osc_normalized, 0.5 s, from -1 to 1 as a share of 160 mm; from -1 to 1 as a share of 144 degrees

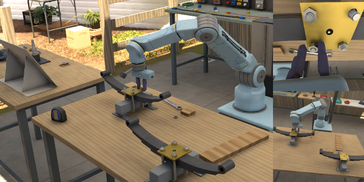R 525 -289 125, 0 0 -100, 20 -98 0, 25. Camera 1645 1115 824, -57 -73 -37, -77 64 -7

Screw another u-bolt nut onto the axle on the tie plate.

[0.051, 0.048, 0.001, -0.003, -0.003, 0.413, 0.31]
